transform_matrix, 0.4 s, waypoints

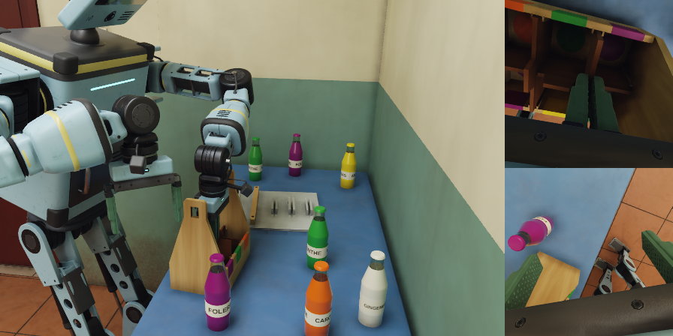R 417 -288 294, 9 -8 -99, -67 -74 0, 110. L 424 -28 129, 0 0 -100, 13 -99 0, 4. Base. Camera 902 -921 697, -36 86 -35, 92 39 1
right matrix: 0.736 -0.671 0.092 0.417 -0.666 -0.742 -0.081 -0.288 0.123 -0.001 -0.992 0.294; gripper: 0.110
left matrix: 0.992 0.125 -0.002 0.424 0.125 -0.992 0.004 -0.028 -0.001 -0.004 -1.000 0.129; gripper: 0.004
base: 0.000 0.000 0.000

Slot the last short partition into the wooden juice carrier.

left matrix: 0.992 0.125 -0.001 0.424 0.125 -0.992 0.003 -0.027 0.000 -0.003 -1.000 0.095; gripper: 0.000
